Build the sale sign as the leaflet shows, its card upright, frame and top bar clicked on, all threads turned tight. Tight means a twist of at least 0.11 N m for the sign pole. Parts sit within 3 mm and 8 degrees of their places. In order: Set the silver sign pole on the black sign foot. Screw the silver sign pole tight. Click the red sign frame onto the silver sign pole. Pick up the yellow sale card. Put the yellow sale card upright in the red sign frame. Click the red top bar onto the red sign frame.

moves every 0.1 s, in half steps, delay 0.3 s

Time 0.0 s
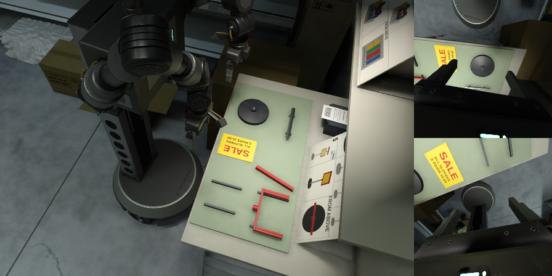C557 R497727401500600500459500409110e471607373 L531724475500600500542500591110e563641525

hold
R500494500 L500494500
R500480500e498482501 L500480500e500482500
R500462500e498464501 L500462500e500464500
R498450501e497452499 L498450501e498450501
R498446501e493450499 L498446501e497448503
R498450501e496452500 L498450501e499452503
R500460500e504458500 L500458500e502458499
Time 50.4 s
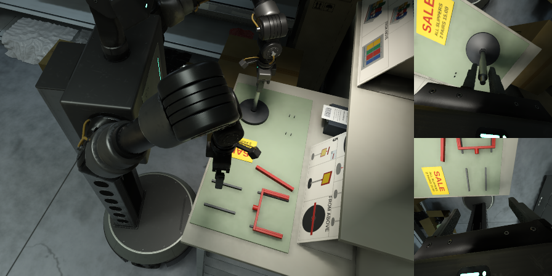C557 R514712361500600500489500401110e497592326 L558742469500600500507500600025e537651521

L500500500500570500500
L500500500500604500500
L500500500500618500500e500486496
L500500500500620500500
L500500500500622500500
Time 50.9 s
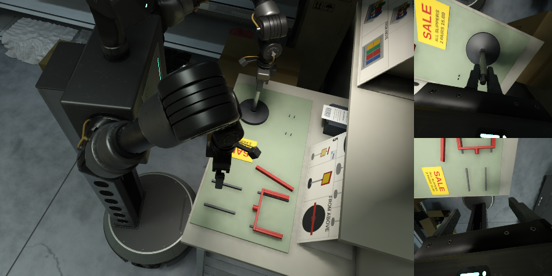C557 R514712361500600500489500401110e497592326 L558742469500600500527500596017e537651521

L500500500500620500500
L500500500500620500500e500486494
L500500500500620500500
L500500500500622500500
L500500500500620500500e499490498
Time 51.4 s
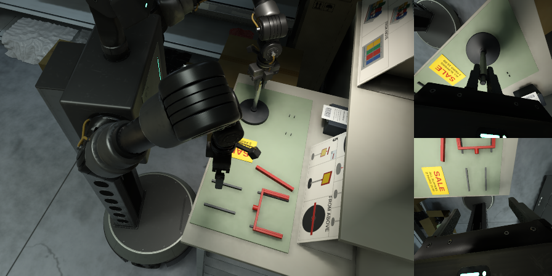C557 R514712361500600500489500401110e497592326 L558742469500600500596500528017e537648520

L500500500500620500500
L500498500500620500500e500486494
L500498500500620500500
L500498500500620500500
L500498500500620500500e500486494
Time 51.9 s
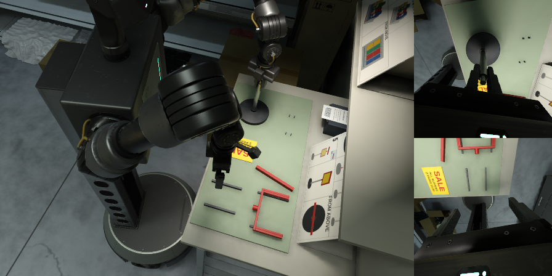C557 R514712361500600500489500401110e497592326 L558742469500600500573500432017e537645519

L500498500500620500500
L500498500500620500500
L500498500500622500500
L500498500500620500500e499502503
L500498500500620500500
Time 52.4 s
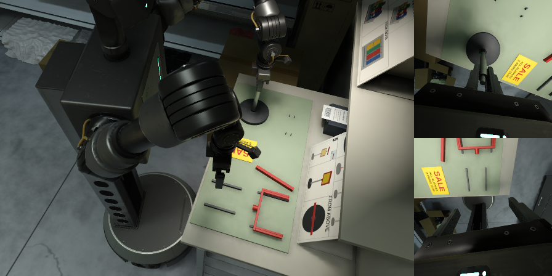C557 R514712361500600500489500401110e497592326 L558742469500600500479500402017e536643518

L500498500500620500500
L500498500500620500500
L500498500500620500500e500500500
L500498500500620500500
L500498500500620500500
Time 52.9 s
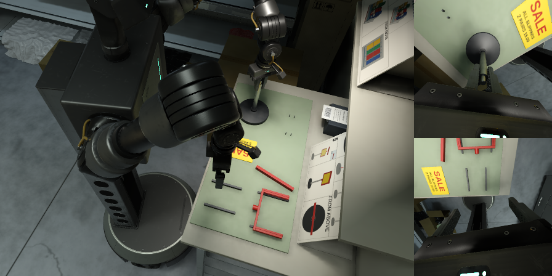C557 R514712361500600500489500401110e497592326 L558742469500600500405500469017e536642518

L500498500500622500500
L500498500500620500500
L500498500500596500500
L500498500500552500500
hold
